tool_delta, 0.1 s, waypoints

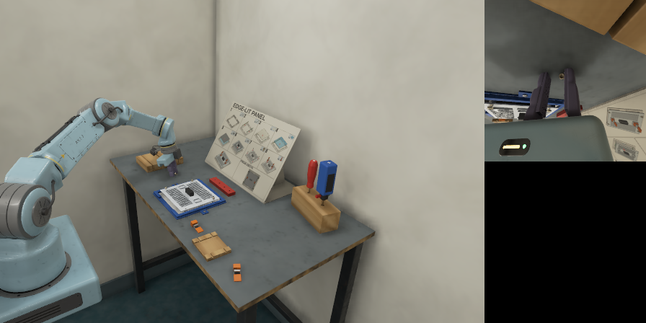R -256 667 1288, 21 98 -6, 29 0 96, 21. Base. Camera 1481, 2 43 90, 100 -4 0

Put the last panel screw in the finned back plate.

R500501499500500500480 B500500500
